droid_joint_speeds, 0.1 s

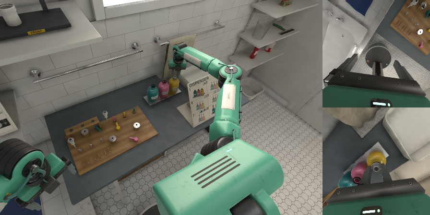R joints 108 77 -120 59 -80 81 -146, 517 -779 155, 0 0 -100, -81 -59 0, 30. L joints 111 38 -85 116 -67 99 -99, 454 121 371, 0 0 -100, 0 -100 0, 110. Torso joints 598. Base. Camera 149 98 957, 29 -56 -78, -84 -54 8

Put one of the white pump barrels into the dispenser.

[0.06, 0.00, -0.05, 0.01, 0.01, 0.01, 0.01, 0.73, 0.00, 0.00, 0.00, 0.00, 0.00, 0.00, 0.00, 0.00, 0.001, 0.000, 0.000, 0.00]
